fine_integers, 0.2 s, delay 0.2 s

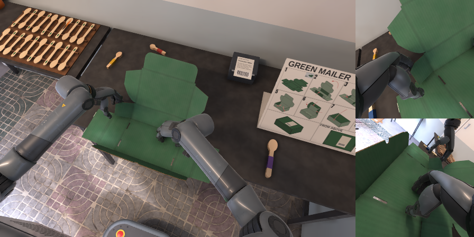R 540 -42 798, 0 0 -100, 12 99 0, 44, tips 17 16 123, 26 76 124, 6 76 124, -15 73 121. L 584 215 833, -19 -23 -96, -98 12 16, 51, tips 17 -13 124, 27 -80 124, 6 -80 125, -16 -80 121. Base. Camera 210 -183 1659, 45 15 -88, 32 -95 0
53953,-4209,79849,-1829,-31353,50,4423,1724,1568,12327,2625,7644,12404,560,7640,12397,-1487,7255,12109,58382,21538,83297,19026,-21133,690,5074,1690,-1292,12380,2662,-8047,12442,560,-7986,12463,-1558,-8036,12098,0,0,0

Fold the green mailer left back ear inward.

53938,-4413,78986,-1815,-31325,57,4556,1625,1616,12340,2626,7820,12428,560,7678,12489,-1458,7237,12103,56555,15395,85022,18994,-21109,699,5040,1684,-1312,12380,2639,-7957,12442,560,-7943,12466,-1593,-8017,12097,5,0,2
